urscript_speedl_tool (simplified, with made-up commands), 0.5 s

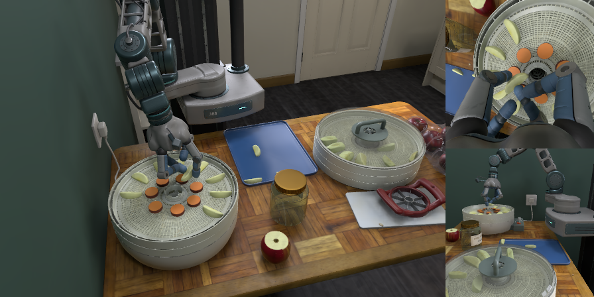R -134 589 692, 21 98 -4, -92 21 34, 12, tips 0 -34 162, 21 0 125, 0 -3 148, -21 0 125. Base. Camera 772, -3 60 80, 100 5 0

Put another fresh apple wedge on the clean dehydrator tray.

speedl(in_tool([0.199, 0.084, 0.006, -0.09, 0.08, 0.29]), a=5)
rq_move(255)
set_thumb([0.000, 0.000, 0.000])
set_index([0.000, 0.000, 0.000])
set_middle([0.000, 0.000, 0.000])
set_ring([0.000, 0.000, 0.000])
set_base([0.000, 0.000, 0.000])
